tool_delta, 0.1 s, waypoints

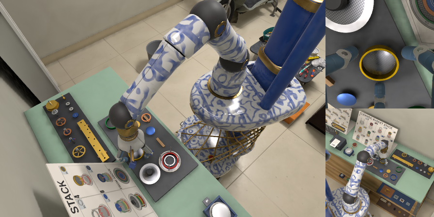R -121 707 291, 0 100 0, -93 0 36, 70, tips 0 -43 147, 37 22 146, -37 21 147. Camera 737, -2 83 56, 100 3 0

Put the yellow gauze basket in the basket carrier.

R500500500501500501492t500506500i495497500m505497500
